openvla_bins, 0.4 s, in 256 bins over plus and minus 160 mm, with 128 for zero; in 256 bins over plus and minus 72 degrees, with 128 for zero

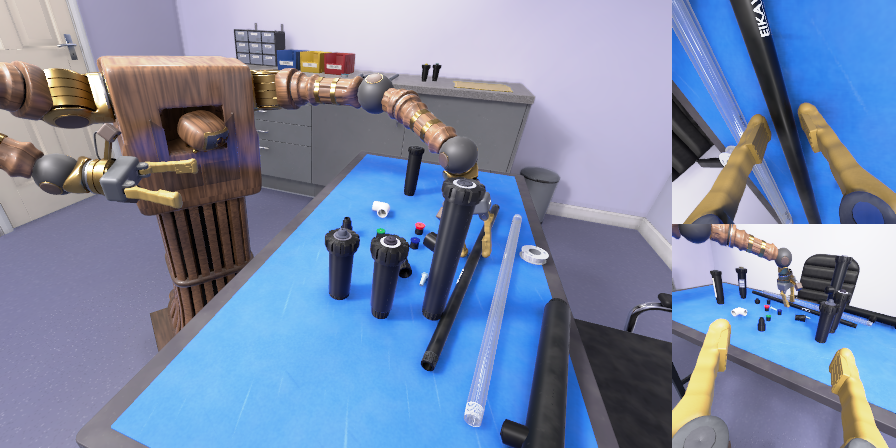R -284 -78 618, 99 5 14, 8 64 -76, 100. L 300 55 719, 28 91 30, -81 5 59, 30. Camera 418, 4 -86 -50

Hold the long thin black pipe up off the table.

128 128 128 128 128 128 255 128 129 128 129 128 128 1
